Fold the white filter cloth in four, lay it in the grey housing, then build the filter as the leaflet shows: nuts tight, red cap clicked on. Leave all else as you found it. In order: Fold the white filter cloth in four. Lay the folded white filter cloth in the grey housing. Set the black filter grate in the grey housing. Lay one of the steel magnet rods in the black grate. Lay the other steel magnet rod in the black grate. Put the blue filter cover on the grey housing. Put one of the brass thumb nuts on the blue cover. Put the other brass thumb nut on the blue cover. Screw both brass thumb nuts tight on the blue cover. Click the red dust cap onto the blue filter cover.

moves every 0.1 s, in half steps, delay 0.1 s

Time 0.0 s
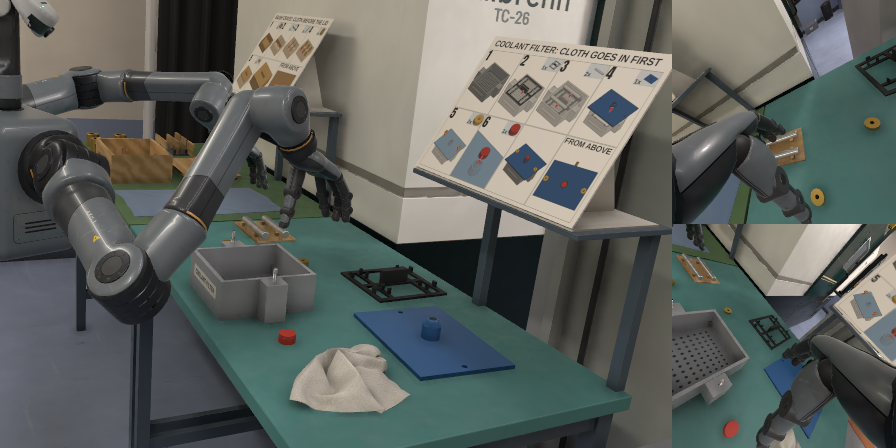C516 R499585553500600500567500574096t517487622i529606624m506607625r482607621e440596485 L457602669499600500434500425096t517513622i529394623m506393625r482393621e357555682

hold
R500498500 L500498500
R500490500e500490500 L500490500e500490500
R500480500e500480500 L500480500e500480500
R498472500e498472500 L498470500e500470500
R498464500e498464500 L498464500e500464500
R500456500e500456500 L500456500e500456500
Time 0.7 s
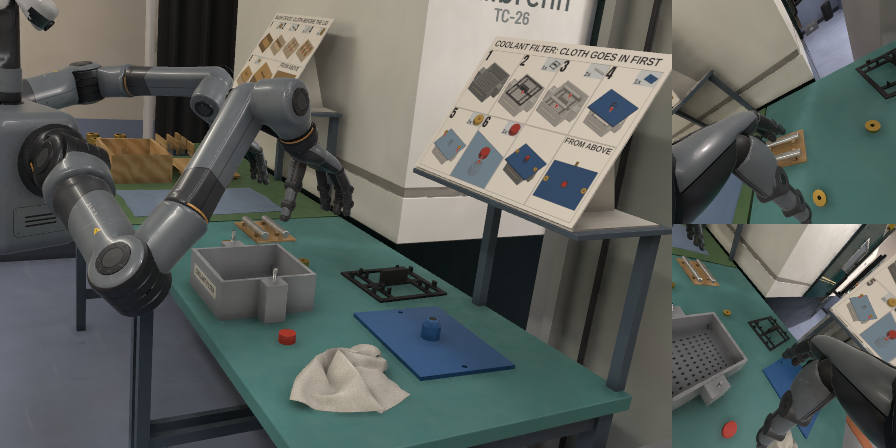C516 R499580553500600500567500574096t517487622i529606624m506607625r482607621e440590485 L457597669499600500434500425096t517513622i529394623m506393625r482393621e357549682

R500448500e504452500 L500450500e500452498
R500450500e504456502 L500450500e500456498
R500454500e502458502 L500452500e500458500
R500454500e500454500 L500454500e500456500
R498454500e500454500 L500456500e500456500
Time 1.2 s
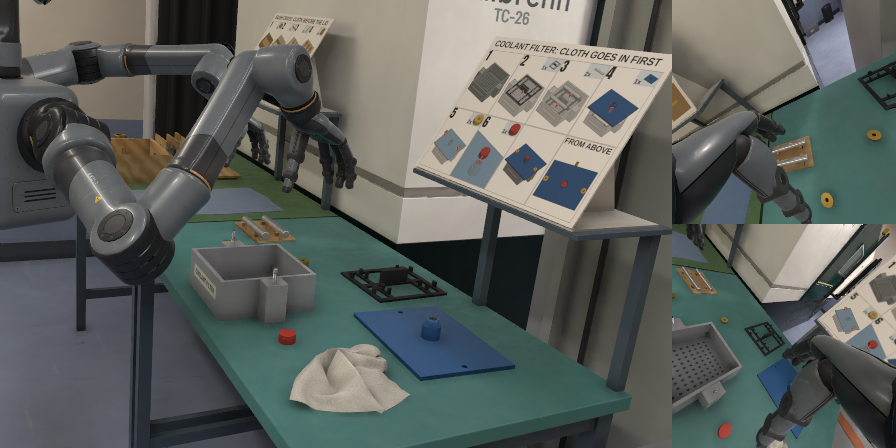C516 R499567553500600500567500574096t517487622i529606624m506607625r482607621e441577485 L457584669499600500434500425096t517513622i529394623m506393625r482393621e357536682

R498456500e500456500 L498456500e500456500
R500458500e500458500 L498460500e500458500
R500458500e500458500 L500458500e500458500
R500456500e500458500 L500456500e500458500
R500458500e500458500 L500458500e500458500
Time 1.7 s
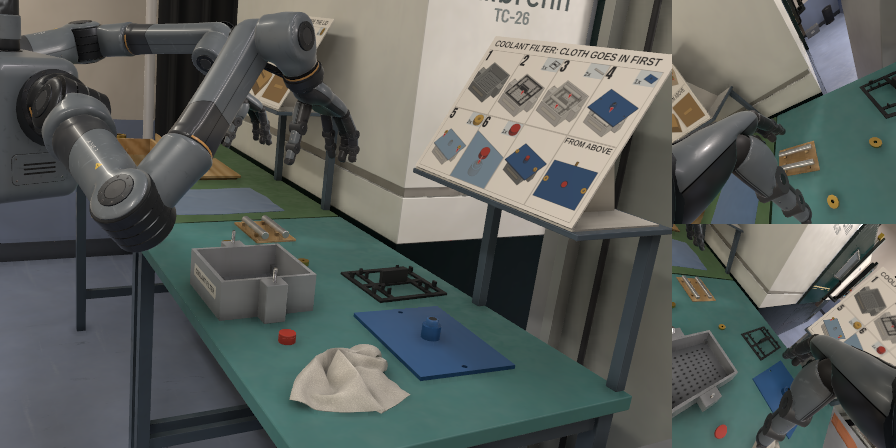C516 R499555553499600500567500574096t517487622i529606624m506607625r482607621e441566485 L457572669499600500434500425096t517513622i529394623m506393625r482393621e357525682

R500460500e498460500 L500462500e500460500
R498456500e500456500 L500456500e500456500
R498458500e500458500 L500456500e500456500
R500458500e500458500 L498458500e500458500
R500458500e500458500 L498460500e500458500
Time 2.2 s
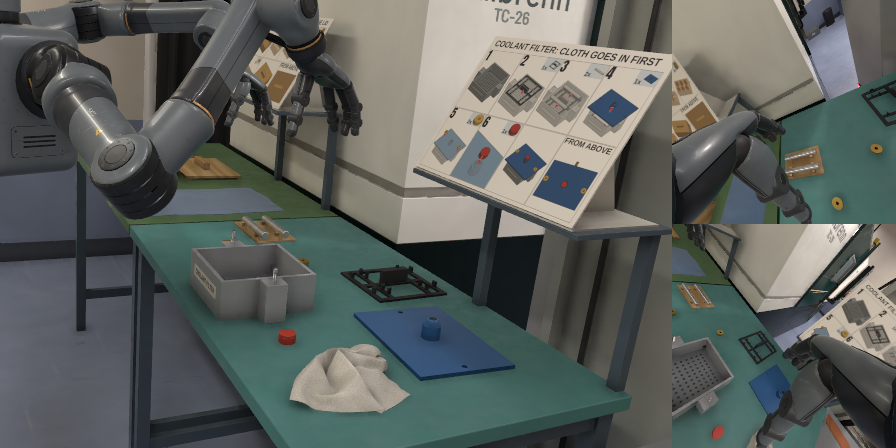C516 R499544553499600500567500575096t517487622i529606624m506607625r482607621e441554485 L457561669499600500434500425096t517513622i529394623m506393625r482393621e357513682

R500458500e500458500 L500458500e500458500
R500458500e500458500 L500456500e500458500
R500456500e500458500 L500456500e500458500
R498458500e500458500 L500460500e500458500
R498460500e498460500 L500462500e500460500
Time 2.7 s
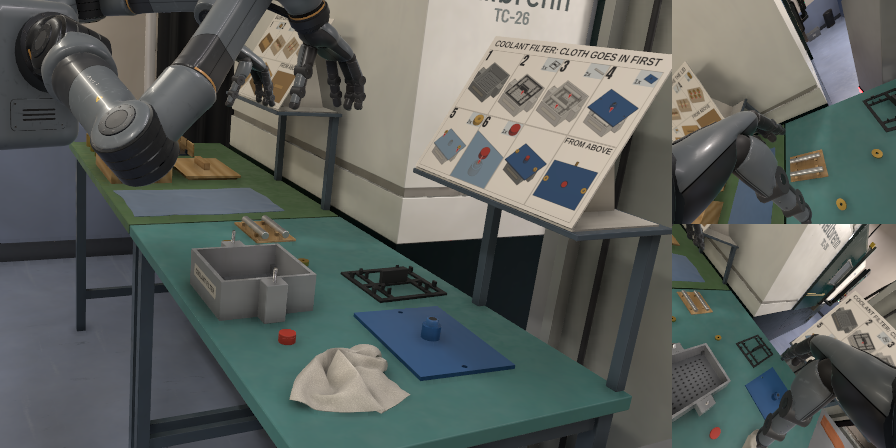C516 R499532553500600500567500574096t517487622i529606624m506607625r482607621e441543485 L457549669499600500434500425096t517513622i529394623m506393625r482393621e357502682

R500460500e498458500 L500458500e500458500
R500460500e498458498 L498460500e500458500
R500468500e496464498 L498468500e500462500
R500476500e496474498 L500476500e500472500
R500486500e498484500 L500486500e500484500
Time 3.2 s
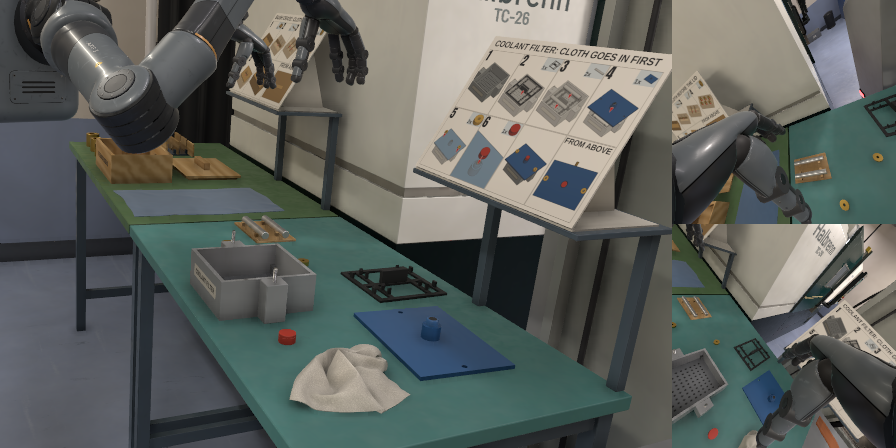C516 R499522553500600500567500574096t517487622i529606624m506607625r482607621e440533485 L457539669499600500434500425096t517513622i529394623m506393625r482393621e357491682

R500496500
hold
hold
hold
hold
hold
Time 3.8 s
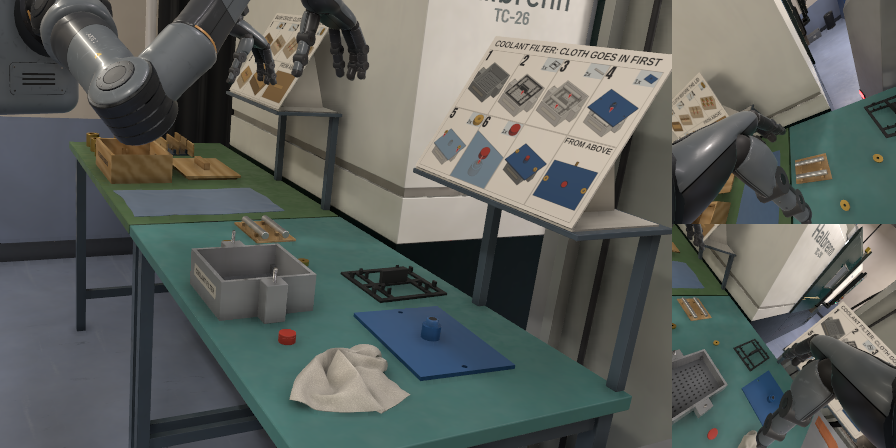C516 R499521553500600500567500574096t517487622i529606624m506607625r482607621e440532485 L457538669499600500434500425096t517513622i529394623m506393625r482393621e357491682

L502502496498500498500
L505508490494500496500
L508518479487500493500e500508502
L512524471479500490500e496512504
L513530461473498486500e495518506
L516532451464496483500e496524506
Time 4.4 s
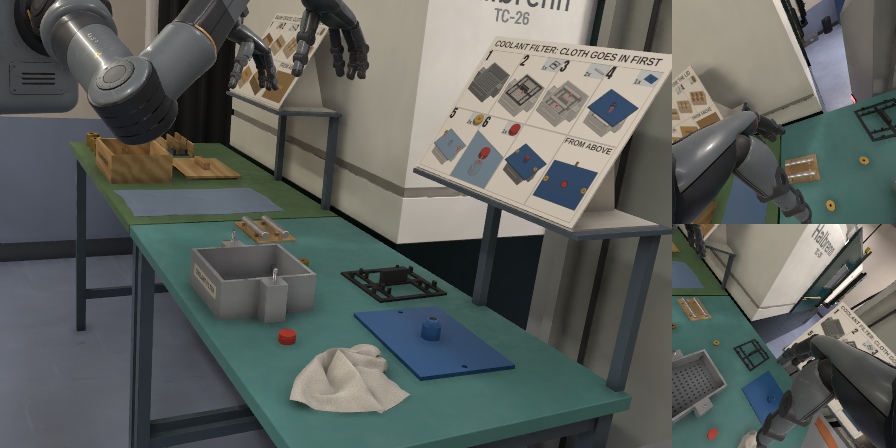C516 R499521553500600500567500574096t517487622i529606624m506607625r482607621e440532485 L459543663506599488434495425096t517513622i529394623m506393625r482393621e356494683

L517534440458494481500e495524506
L517534432450490480500e489530509
L516528424440486479500e491540509
L513520417430482480500e487540509
L511510415420474480500e481544512
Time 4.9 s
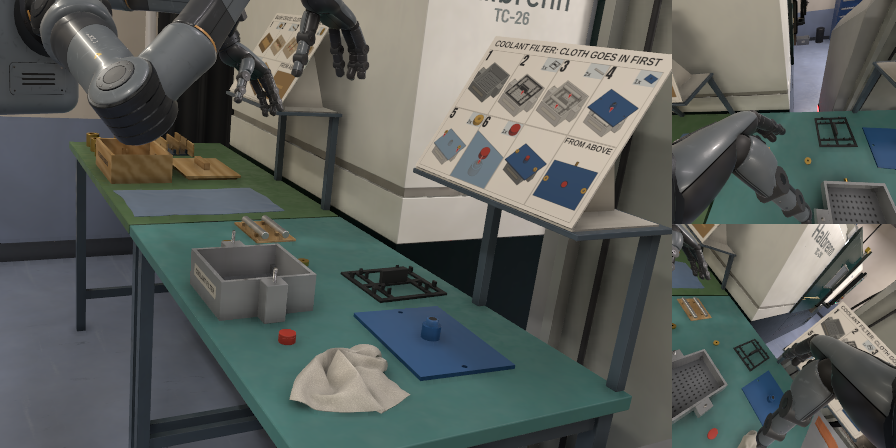C516 R499521553500600500567500574096t517487622i529606624m506607625r482607621e440533485 L464551644525581448438472426096t517513622i529394623m506393625r482393621e354502685

L509498417408468481500e479552510
L506482421397462486500e479552508
L501472436387456493500e471556508
L498460456380452500500e468556507
L496456476374450504500e470556502
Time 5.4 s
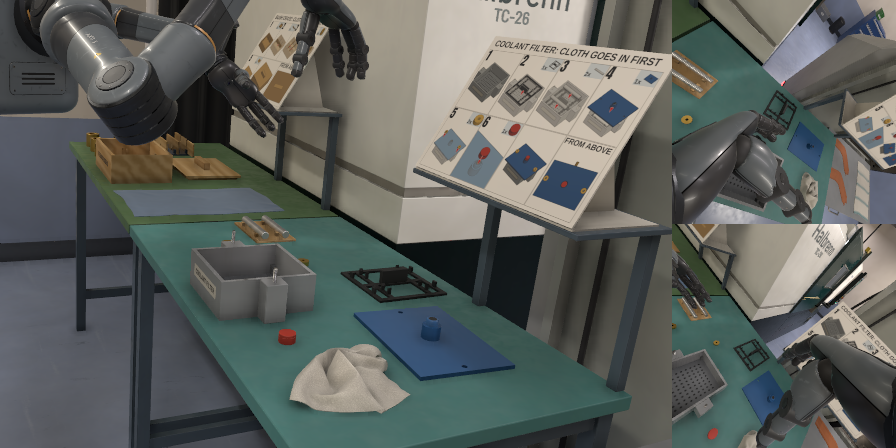C516 R499521553500600500567500574096t517487622i529606624m506607625r482607621e440532485 L467545622558510419454421458096t517513622i529394623m506393625r482393621e348516687

L494460496368450511500e466558501
L489468517365452515500
L483480538363452517500
L478494554361452517500e457556495
L473512564359452517500e459556491
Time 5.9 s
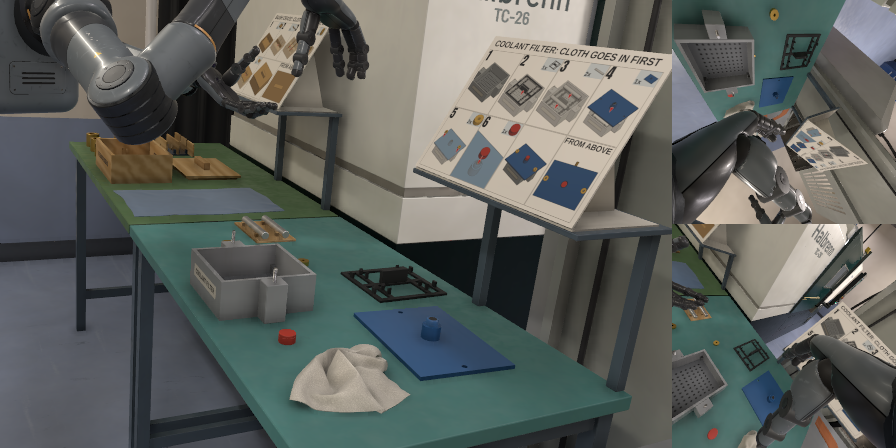C516 R499521553499600500567500574096t517487622i529606624m506607625r482607621e440532485 L466534628587453487465420549096t517513622i529394623m506393625r482393621e339530687

L467530569359452516500e457554489
L460548572361450513500e457552485
L451564568364448511500e457548485
L443576563370446509500e457546483
L434586554378444506500e456542481
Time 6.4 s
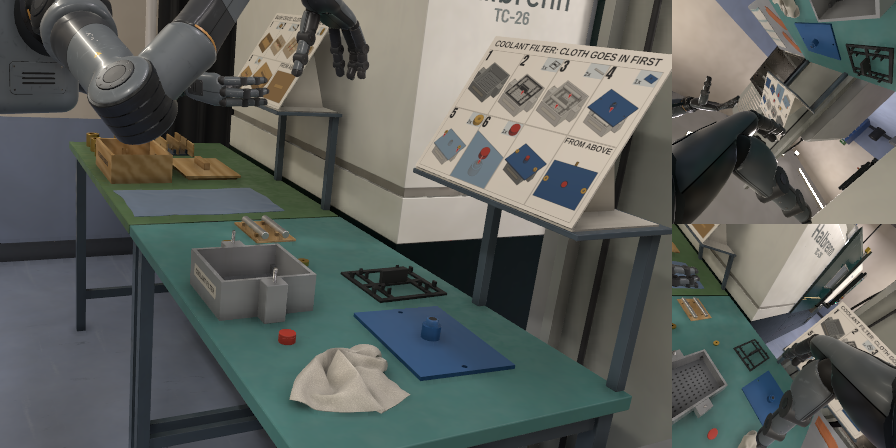C516 R499521553499600500567500574096t517487622i529606624m506607625r482607621e440532485 L455548649577504564436509576096t517513622i529394623m506393625r482393621e328543683

L427590544386442503500e458538481
L422592532396440502500e460534481
L418590523406438502500e462530481
L415584515416436501500e464528479
L416578507426438502500e468526479
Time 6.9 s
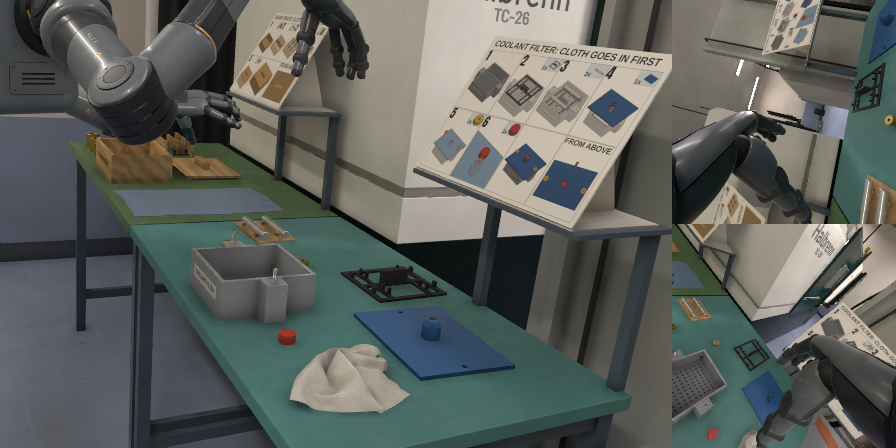C516 R499521553500600500567500574096t517487622i529606624m506607625r482607621e440532485 L434574658540572557413549498096t517513622i529394623m506393625r482393621e317551678

L418570501436440503500e470522480
L419562497446442504500e474518482
L425552492456448504500e477516484
L431544490464454505500e479514486
L439536491472458504500e483512487
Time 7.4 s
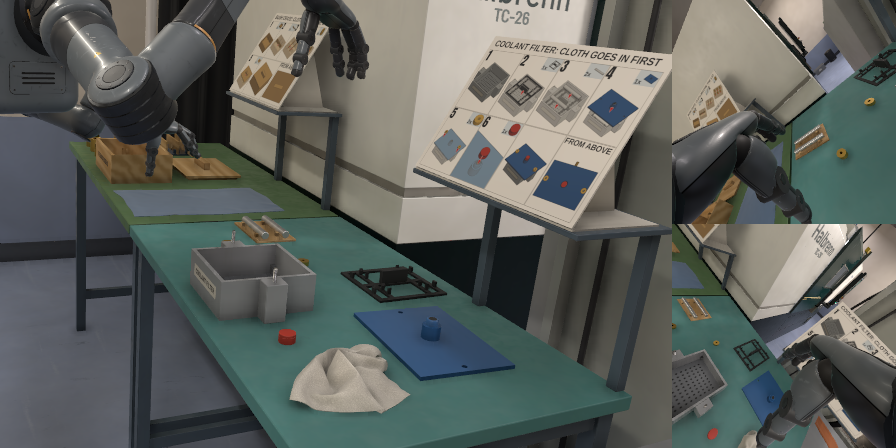C516 R499521553500600500567500574096t517487622i529606624m506607625r482607621e440532485 L414590657517594529429532438096t517513622i529394623m506393625r482393621e310555674

L449528492478464504500e487510489
L459520491484472505500e489508491
L469514494488480505500e493506493
L482510495492488503500e496504496
L490504499496494502500e498502498
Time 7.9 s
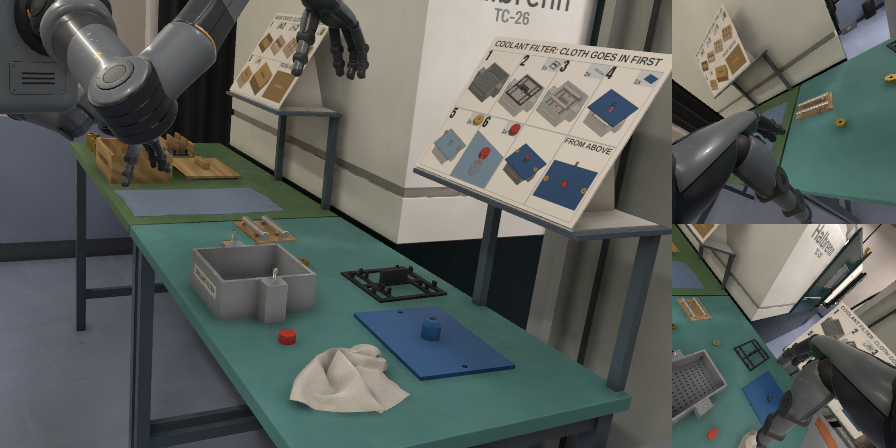C516 R499521553500600500567500574096t517487622i529606624m506607625r482607621e440532485 L400598654507599513451515414096t517513622i529394623m506393625r482393621e306558671

hold
L500500500
hold
hold
R492520525500496500500
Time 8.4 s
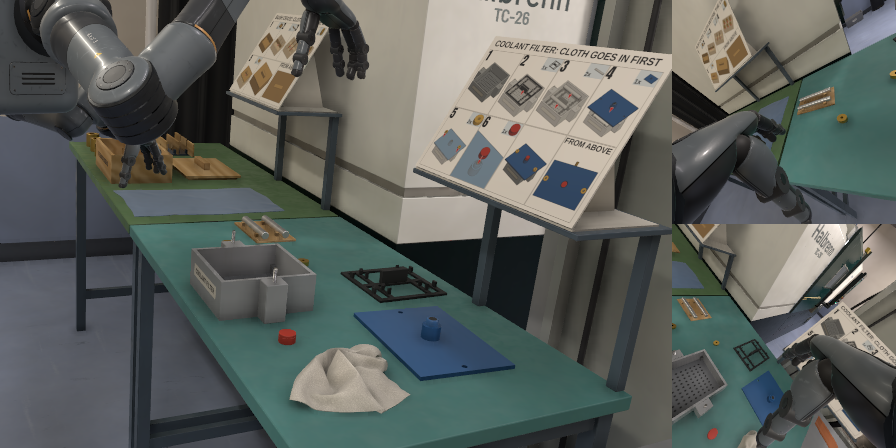C516 R499521553500600500567500574096t517487622i529606624m506607625r482607621e440532485 L399598654506599512452514413096t517513622i529394623m506393625r482393621e306558671

R484540551500492500500
R477554568500488500500
R474562578500486500500
R475566582500486500500
R474566580502486500500
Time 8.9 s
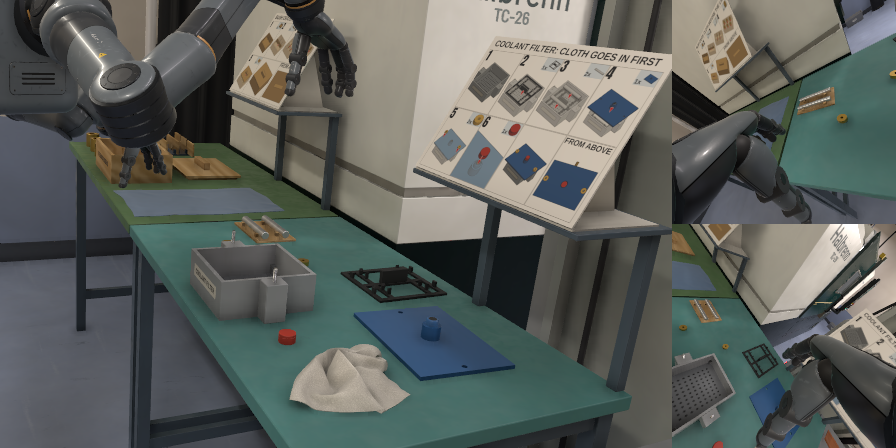C516 R494534569499600499560501580096t517487622i529606623m506607625r482607621e441533486 L399598654506599512452514413096t517513622i529394623m506393625r482393621e306558671

R474566580502486498500
R474564580502488498500
R473564582502486500500
R473564582502486500500e534476519
R477566582502486500500
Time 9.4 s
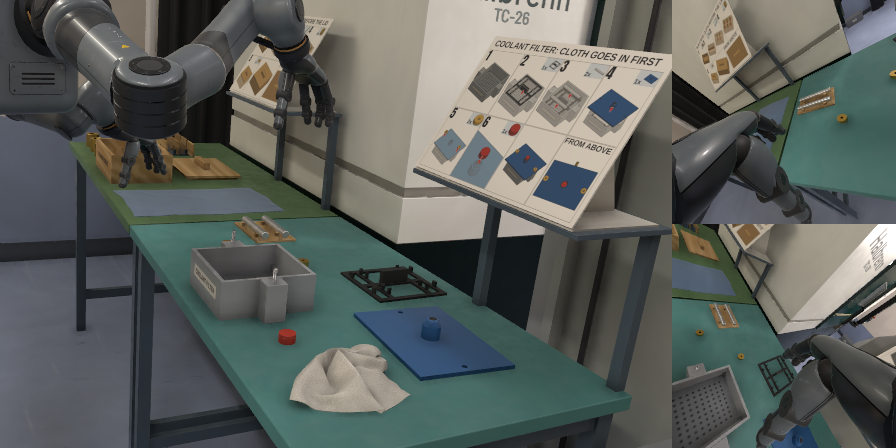C516 R488552591499600499549501587096t517487622i529606623m506607625r482607621e448529490 L399598654506599512452514413096t517513622i529394623m506393625r482393621e306558671

R476566580502486500500
R476564580502488498500
R477564582502488498500
R477564582502486500500
R479564582502486500500
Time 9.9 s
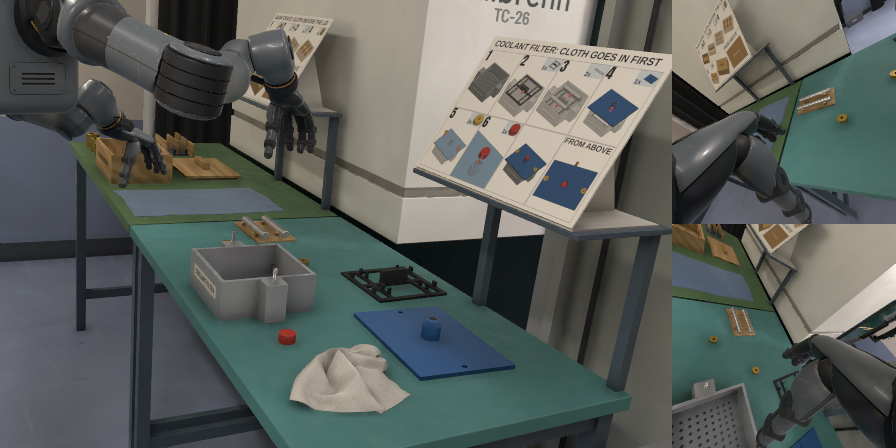C516 R481570613500600499537501593096t517487622i529606623m506607625r482607621e460528504 L399598654506599512452514413096t517513622i529394623m506393625r482393621e306558671

R477564582504486500500
R475564584504486500500
R475564584502486498500
R475564584502488498500
R475564584502488498500
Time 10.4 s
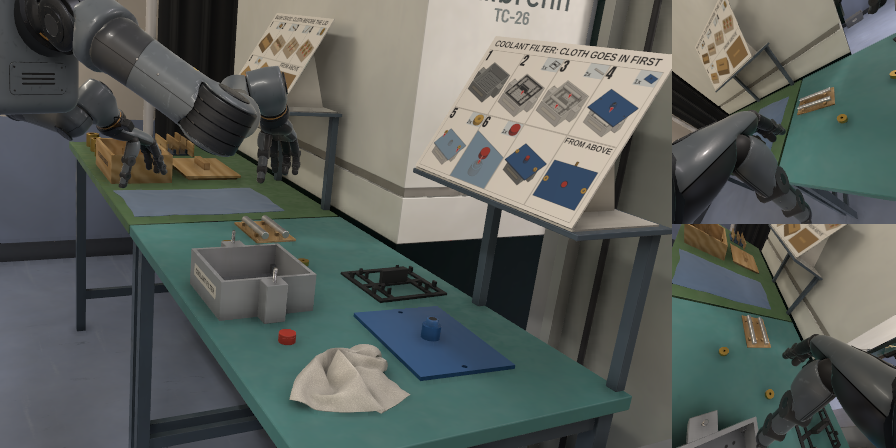C516 R475586633500600499526501597096t517487622i529606623m506607625r482607621e463542520 L399598654506599512452514413096t517513622i529394623m506393625r482393621e306558671

R476562580502486500500
R481554568502488500500
R486540553502492498500
R492522529502496498500
hold
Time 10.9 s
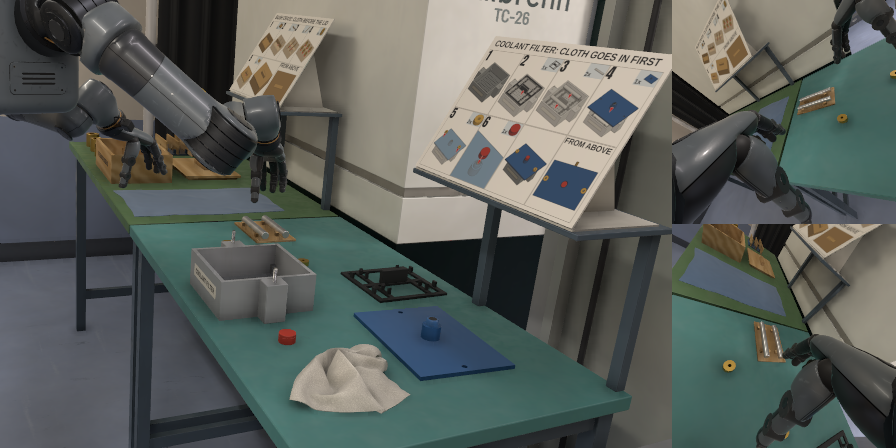C516 R469602653500600500515500599096t517487622i529606623m506607625r482607621e461553540 L399598654506599512452514413096t517513622i529394623m506393625r482393621e306558671

R502500500500500500500
hold
hold
hold
B500500497
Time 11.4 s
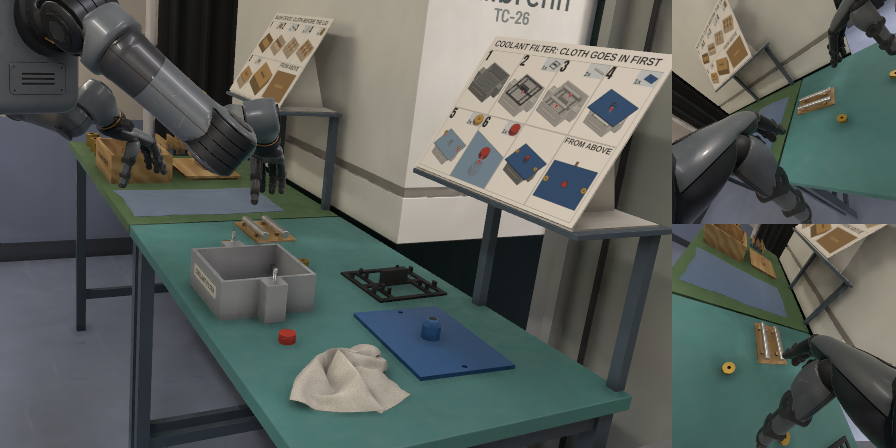C516 R469602654500600500515500599096t517487622i529606623m506607625r482607621e461553540 L399598654506599512452514413096t517513622i529394623m506393625r482393621e306558671

B500500492
B500500486
R500500498 B500500480
B500500474
R502500498 B500500469
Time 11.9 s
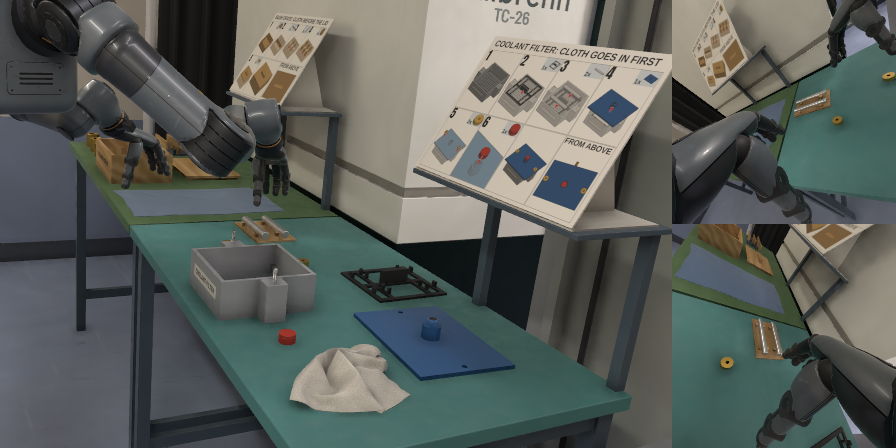C516 R472602649500600500518500598096t517487622i529606623m506607625r482607621e460553536 L402598652507599512449514415096t517513622i529394623m506393625r482393621e309558673

L502500498 B500500464
B500500459
B500500454
R500500498 B500500450
B500500446
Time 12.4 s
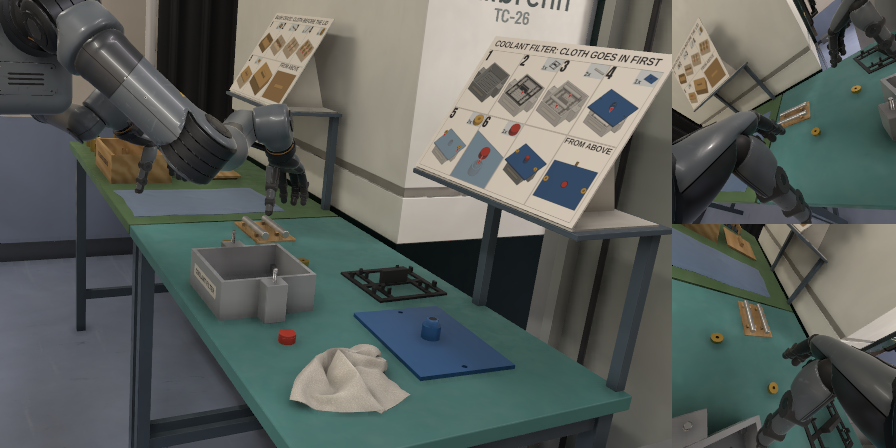C516 R482602631500600500532500595096t517487622i529606623m506607625r482607621e454553520 L414598643508599511438514423096t517513622i529394623m506393625r482393621e325558677

B500500441
B500500437
R500500498 B500500433
B500500430
B500500426
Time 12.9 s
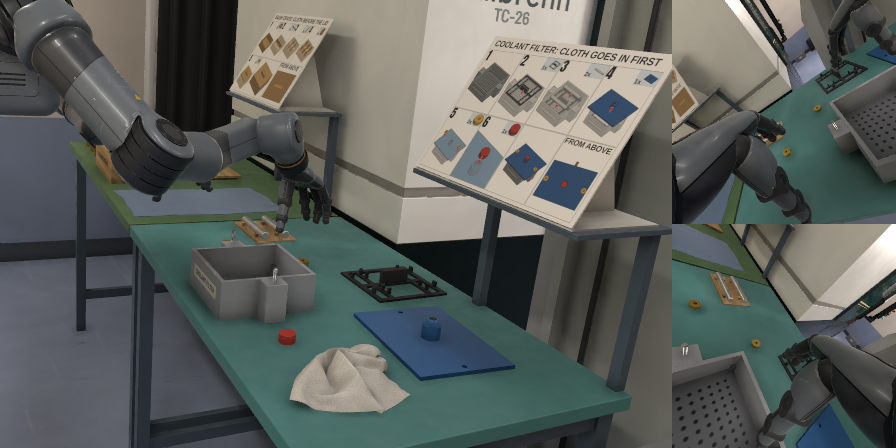C516 R494602595500600500555500584096t517487622i529606623m506607625r482607621e437553492 L431598625511599508421514441096t517513622i529394623m506393625r482393621e356558679

L500498498 B500500423
B500500420
R500498498 B500500418
L500500500 B500500416
B500500415
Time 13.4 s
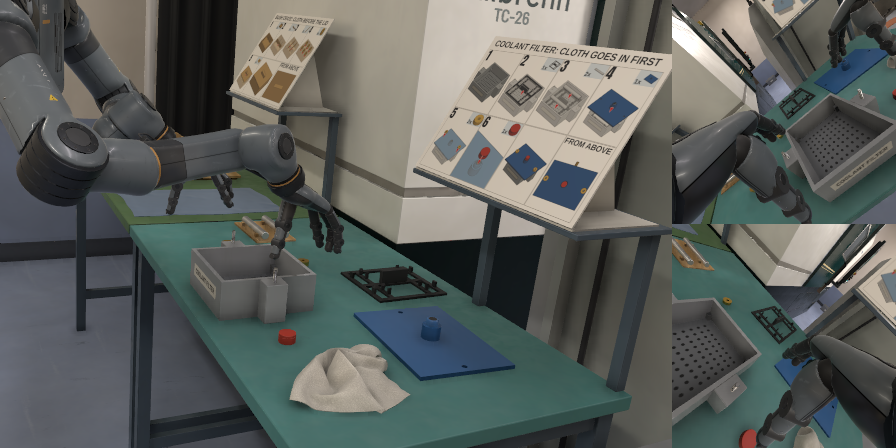C516 R496602551500600500577500564096t517487622i529606623m506607625r482607621e411553469 L444598598513599505407514466096t517513622i529394623m506393625r482393621e389558671

B500500413
B500500412
B500500412
B500500413
B500500413
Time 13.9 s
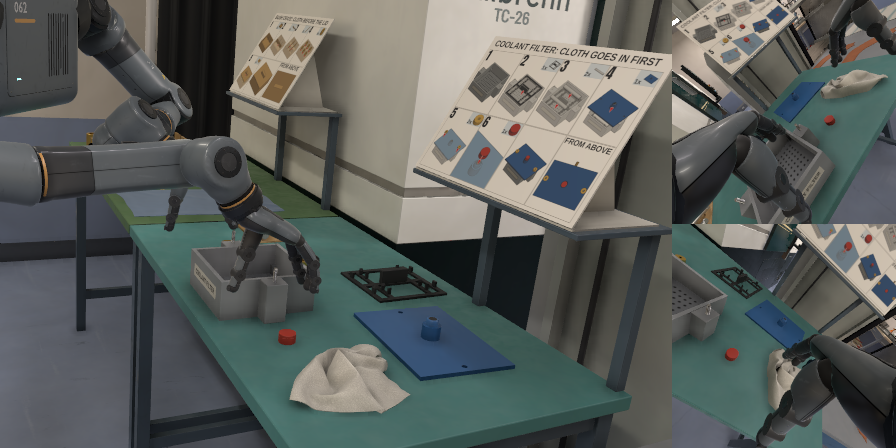C516 R483602505500600500593500536096t517487622i529606623m506607625r482607621e377553454 L449598565514599501401514498096t517513622i529394623m506393625r482393621e420558653

B500500413
B500500414
B500500415
B500500417
B500500420
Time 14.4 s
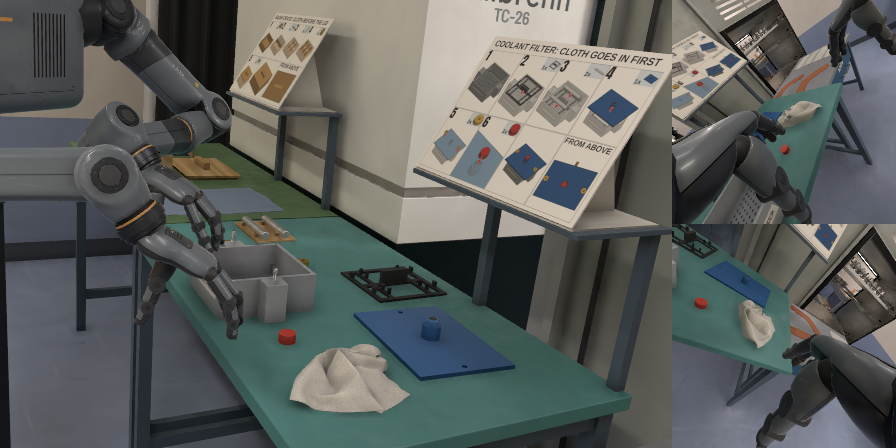C516 R457602465500600500600500505096t517487622i529606623m506607625r482607621e340553451 L443598534513599496405514529096t517513622i529394623m506393625r482393621e444558626

B500500423
B500500425
B500500428
B500500432
B500500436
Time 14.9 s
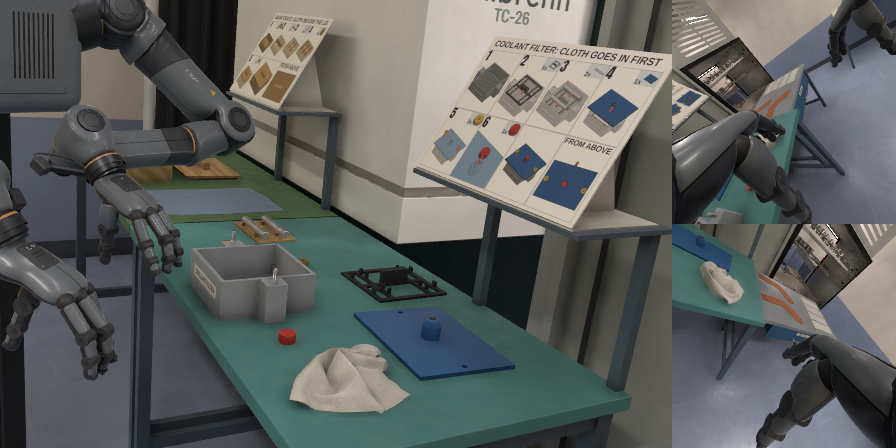C516 R424602439500600500597500477096t517487622i529606623m506607625r482607621e309553457 L430598508511599493417514555096t517513622i529394623m506393625r482393621e456558597

R502500502 B500500440
B500500445
B500500449
B500500454
B500500458
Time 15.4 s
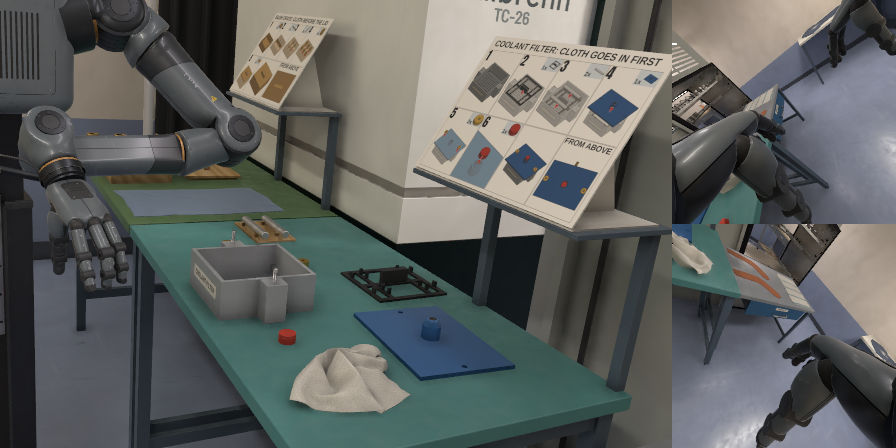C516 R396602426500600500590500457096t517487622i529606623m506607625r482607621e287553468 L416598492510599491431514571096t517513622i529394623m506393625r482393621e460558575

L502500502 B500500464
B500500469
B500500475
R502500502 B500500480
B500500485
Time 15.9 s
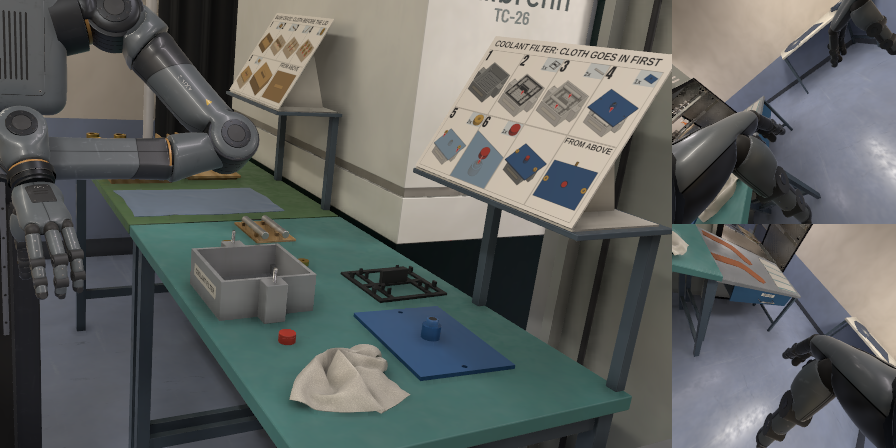C516 R378602421500600500584500446096t517487622i529606623m506607625r482607621e277553475 L407598485509599489440514579096t517513622i529394623m506393625r482393621e460558563

R502500500 B500500491
R502500500
B502500504
B505500513
L502500500 B509500524
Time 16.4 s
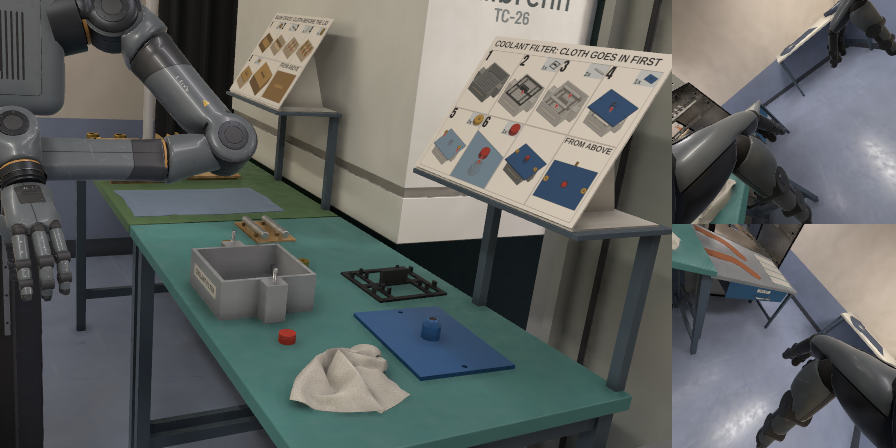C516 R376602420500600500583500445096t517487622i529606623m506607625r482607621e277553474 L406598484508599489441514580096t517513622i529394623m506393625r482393621e461558561

B513500535
R504500500 L504502500 B517501543
R504500500 B520501550
R504500500 B523501556
B526501562
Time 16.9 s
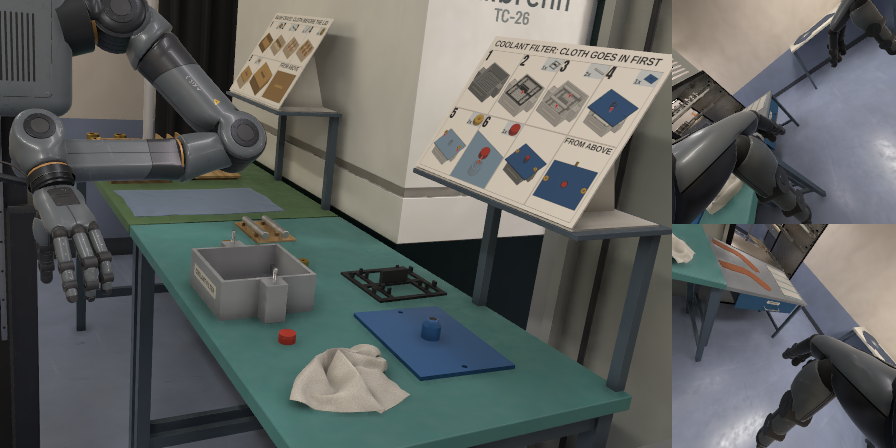C516 R402602419500600500591500458096t517487622i529606623m506607625r482607621e298553456 L422598486510599491430514570096t517513622i529394623m506393625r482393621e465558572

B528502569
L502500500 B530502574
R504500502 B531502577
B532502579
B533503582
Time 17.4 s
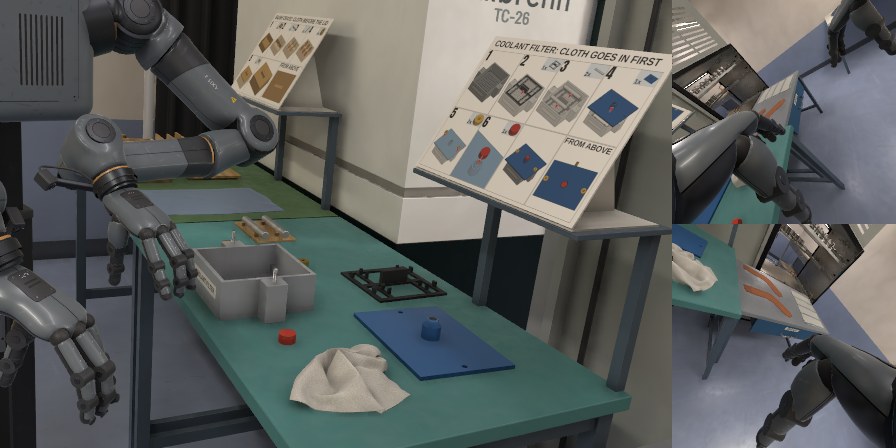C516 R448602425500600500599500484096t517487622i529606623m506607625r482607621e339553432 L449598494512599494414514549096t517513622i529394623m506393625r482393621e467558590

B534503583
B533503581
L502500502 B532503578
B531503575
B530502571
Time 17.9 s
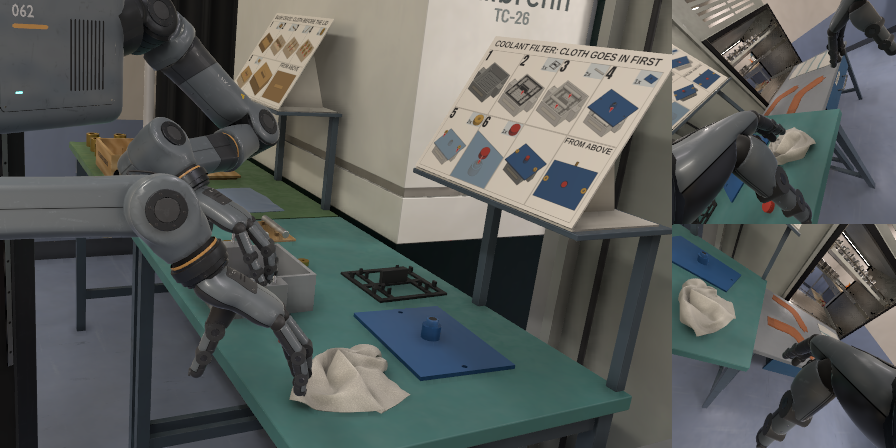C516 R496602447500600500599500514096t517487622i529606623m506607625r482607621e389553421 L476598513513599498403513520096t517513622i529394623m506393625r482393621e464558610

B528502566
B525502561
B522502555
B519501545
R496498498 B516501537
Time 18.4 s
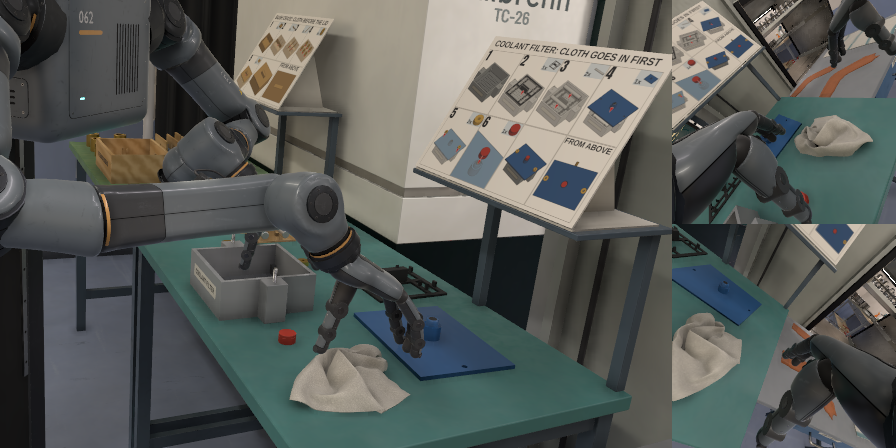C516 R527602473500600500593500537096t517487622i529606623m506607625r482607621e427553422 L492598533513599501401513497096t517513622i529394623m506393625r482393621e458558623

L496498498 B512501530
B509501522
L498498498 B505501512
R498500498 L500500498
hold
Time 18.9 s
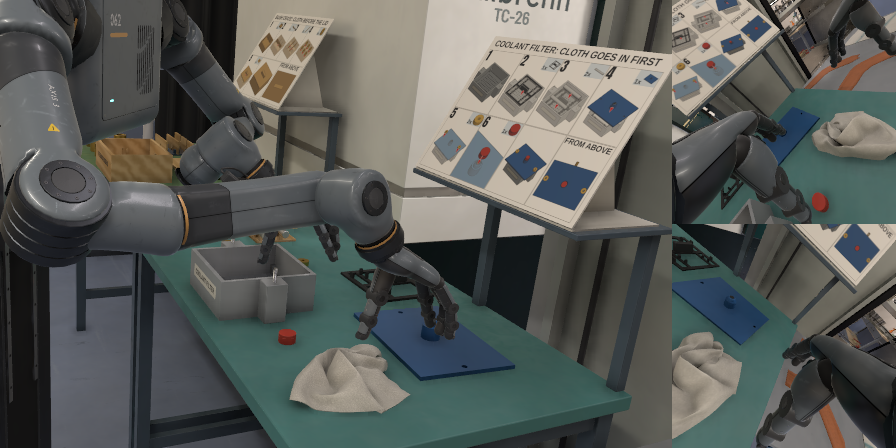C516 R536602483500600500590500545096t517487622i529606623m506607625r482607621e438553424 L496598540513599502402513489096t517513622i529394623m506393625r482393621e456558626

hold
hold
hold
R491508507500498500500t500502501i500498501m500498500r500498500 B500500500
R477516512500494500500t500507502i499493501m500492500r501492500
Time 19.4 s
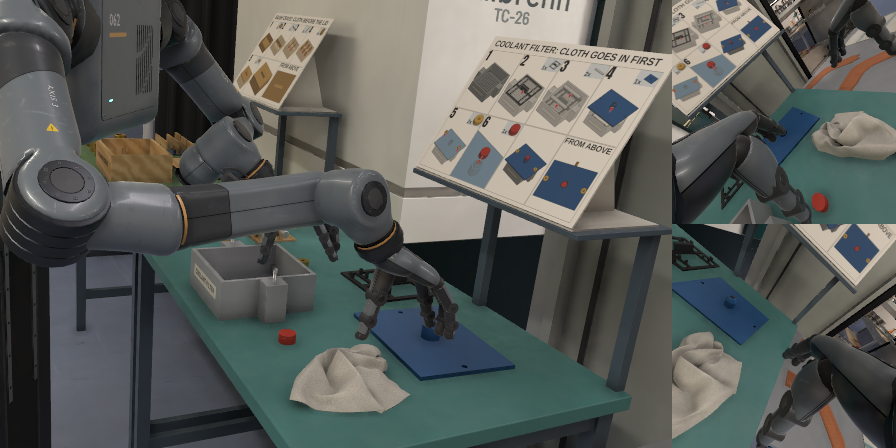C516 R536602482500600500590500544096t517487622i529606623m506607625r482607621e438553424 L496598540513599502402514489096t517513622i529394623m506393625r482393621e456558626

R463522515500492500500t500511501i499489501m500488500r501488500
R457526518500492500500t500510501i499488500m500488500r501488500
R456530522500490500500t500512500i499489500m500488500r501488500
R454532524500490500500t500512500i499488500m500488500r501488500
R452534524500490500500t500511500i499488500m500488500r501488500
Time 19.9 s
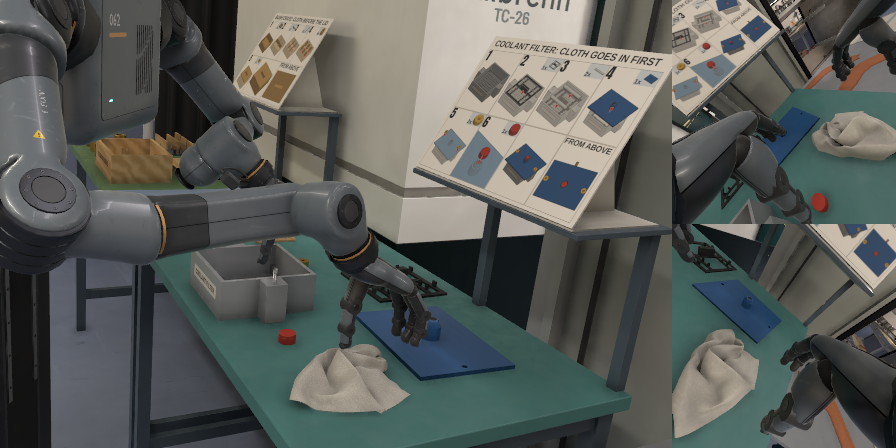C516 R525609487500600500586500551071t517503624i527589625m506590625r484589621e431556423 L496598540513599502402514489096t517513622i529394623m506393625r482393621e456558626

R452532524500490500500t500511500i499488500m500488500r501488500
R454530522500490502500t500511500i499494500m500489500r501494500
R454532522502490502500t500509500i500495500m500495500r500495500
R457534520502490500500t500502500i500497500m500497500r500496500
R461534517500492500500t500498500i500499500
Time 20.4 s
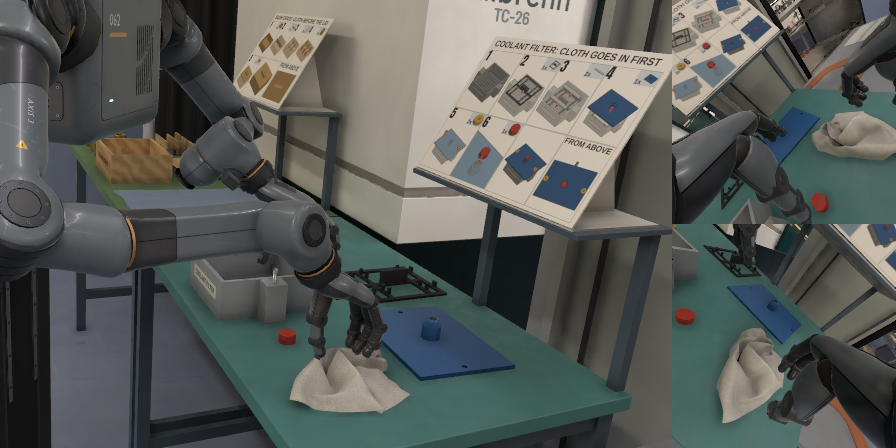C516 R513618493500600500581500559040t517518624i526576625m506575625r485576621e424559423 L496598540513599502402514489096t517513622i529394623m506393625r482393621e456558626

R471532514500494500500t500506499i500495499m500497499
R481532510500496500500t500502500i500499500m500499500
R489532507500496500500t500506499i500496500m500498500
R494532502t500499500i500501500m500501500
R496532502i500501500m500501500
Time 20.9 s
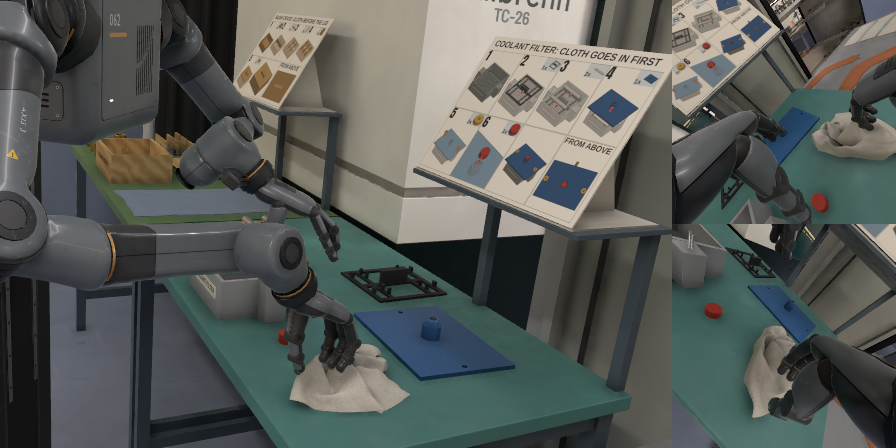C516 R507626496500600500578500563034t517522623i526572625m506572624r485574621e421562425 L496598540513599502402514489096t517513622i529394623m506393625r482393621e456558626

R498534500
R498532500
R500532500
R500530500
R500524500
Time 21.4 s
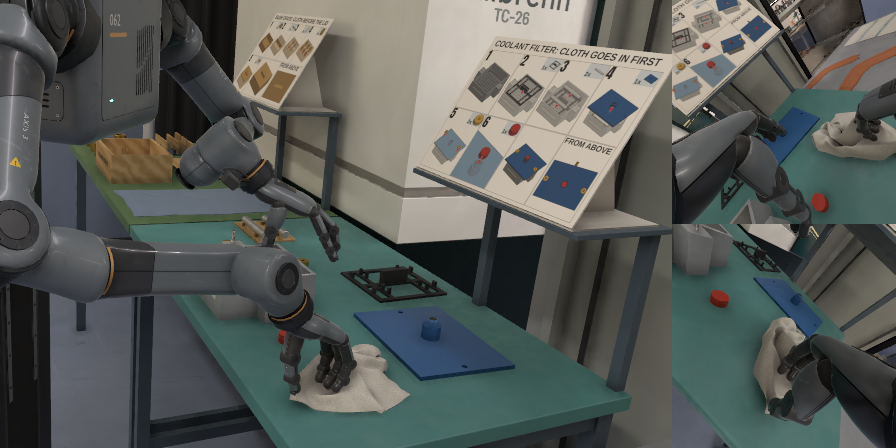C516 R506635497500600500578500563037t517520623i526573625m506574624r485574621e420564428 L496598540513599502402514489096t517513622i529394623m506393625r482393621e456558626

R500514500
hold
hold
hold
hold
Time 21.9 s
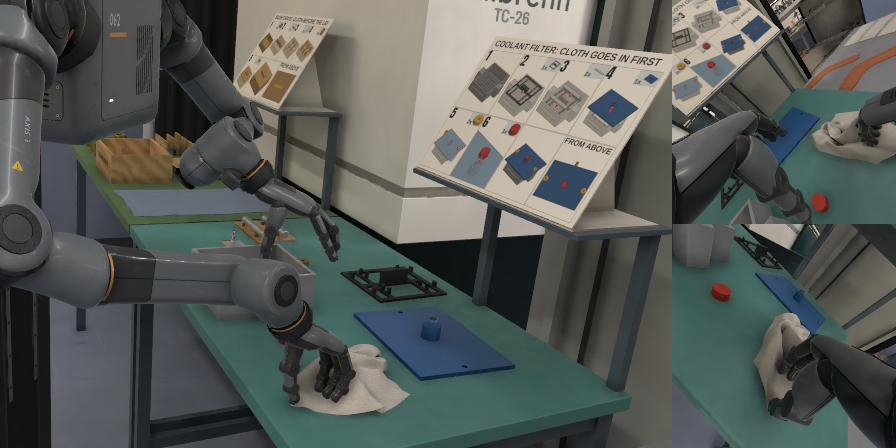C516 R506638497500600500578500563037t517520623i526573625m506574624r485574621e420565428 L496598540513599502402514489096t517513622i529394623m506393625r482393621e456558626

R500502500
R500504500
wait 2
Rt500505500i500495500m500495500r500495500
R500506500
Rm500495500r500495500
Rt500504500i500495500m500495500r500495500
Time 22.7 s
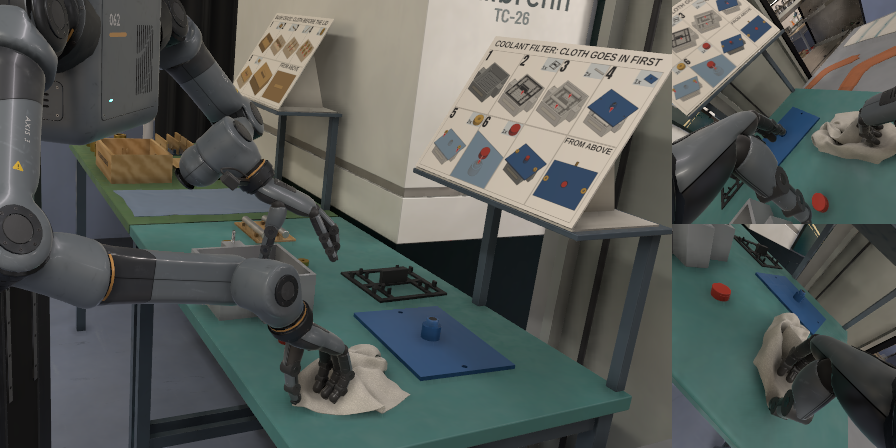C516 R506638497500600500578500563030t517523623i526569625m506569624r485569621e420565428 L496598540514599502402514489096t517513622i529394623m506393625r482393621e456558626

Rt500504500m500495500r500495500
Rt500504500i500495500m500495500r500494500
Rt500505500i500495500m500495500r501494500
Rt500505500i500495500m500495500r501494500
R500506498t501505500i500495500m500495500r501494500
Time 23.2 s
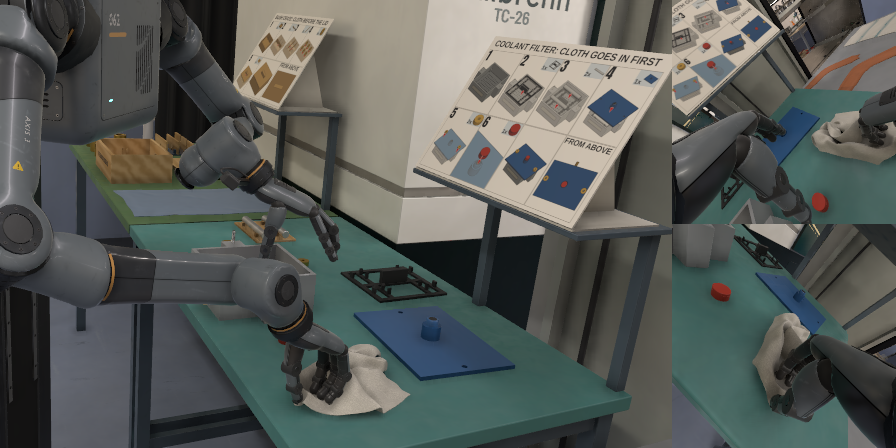C516 R506638497500600500578500563019t516526624i525562625m506561625r486560621e420565428 L496598540514599502402514489096t517513622i529394623m506393625r482393621e456558626

Rt501505500i500495500m500495500r501494500
Rt501506500i500495500m500495500r501494500
Rt500506500i499494500m500495500r501494500
Rt500506500i499494500m500495500r501494499
Rt500506500i499494500m500495500r500495499
